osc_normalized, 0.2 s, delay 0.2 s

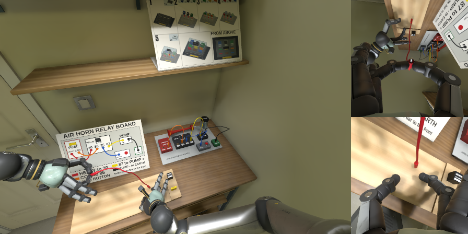R 441 58 70, 66 24 -71, 57 -77 27, 35, tips 0 -27 145, 23 102 129, 0 26 147, -23 99 132. L 459 247 279, 11 -73 -68, 99 14 1, 4, tips 0 14 129, 23 -77 146, 0 -8 131, -23 -77 146. Base. Camera 138 -13 792, 75 -14 -64, -18 -98 0

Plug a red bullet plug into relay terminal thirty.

[0.095, -0.031, -0.053, 0.086, -0.057, 0.014, 0.57, 0.000, 0.042, 0.001, 0.000, 0.000, 0.000, 0.000, -0.038, 0.000, 0.000, -0.005, 0.010, 0.000, 0.000, 0.000, 0.000, 0.000, 0.000, 1.00, 0.000, 0.000, 0.000, 0.000, 0.000, 0.000, 0.000, 0.000, 0.000, 0.000, 0.000, 0.000, 0.000, 0.000, 0.000]
